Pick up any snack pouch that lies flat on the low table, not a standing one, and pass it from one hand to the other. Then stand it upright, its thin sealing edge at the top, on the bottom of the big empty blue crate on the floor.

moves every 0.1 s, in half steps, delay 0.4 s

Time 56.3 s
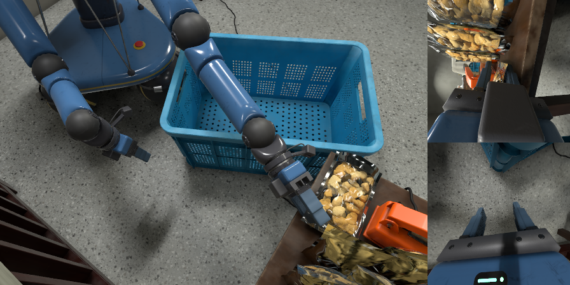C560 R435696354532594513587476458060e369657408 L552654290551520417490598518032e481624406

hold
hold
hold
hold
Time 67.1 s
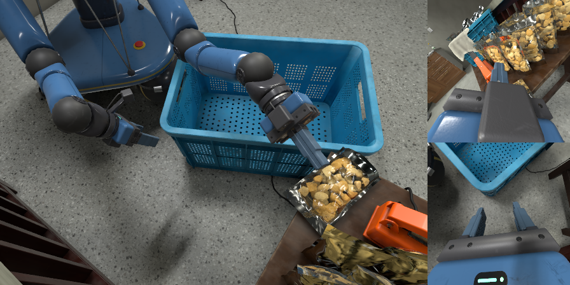C560 R448670355545585528574482435060e376644399 L544618306546511412437574476000e476648418

L484552522519500473500
L487554518519500473500
L491556515519500473500
L494558511519502473500
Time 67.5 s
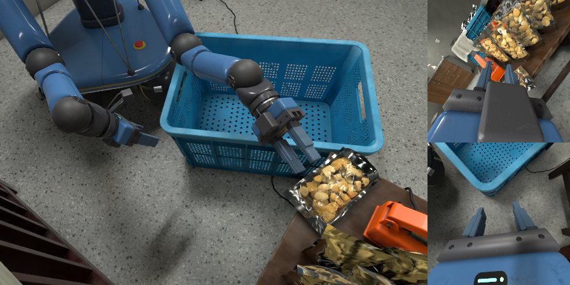C560 R448670355545585528574482435060e376644399 L541629311548513413453587487032e472656424

L495560505518502475500
L498558502516500476500
L500548502513500480500
L500534502511500484500
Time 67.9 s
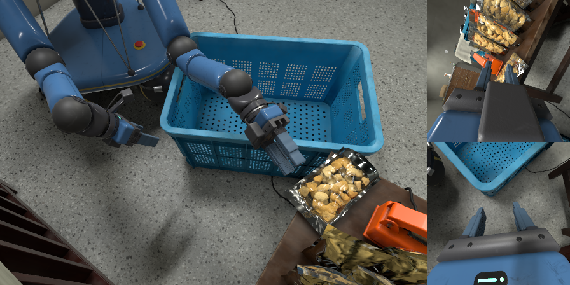C560 R448670355545585528574482435060e376644399 L538641315551515415472596500032e468662428

L500516502
hold
hold
hold
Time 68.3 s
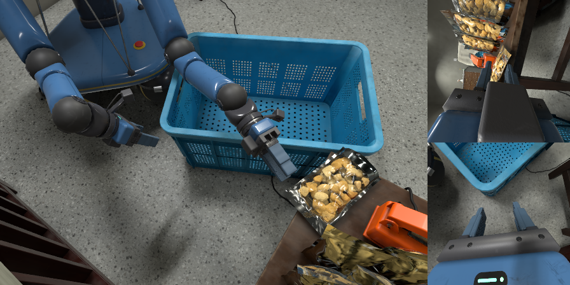C560 R448670355545585528574482435060e376644399 L538653316553516417489599512032e466664431

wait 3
L513496484
L524496467
L526496464
L522500467
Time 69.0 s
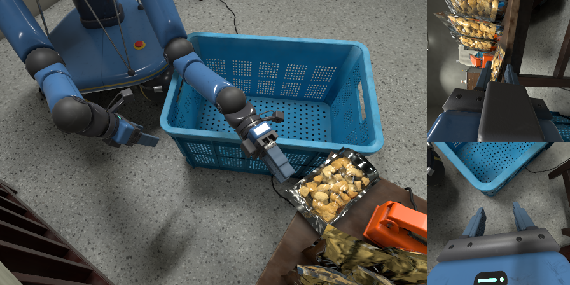C560 R448670355545585528574482435060e376644399 L538654316554516417491599513032e465664431

L519500471
L519500473
L518498475
L514498476
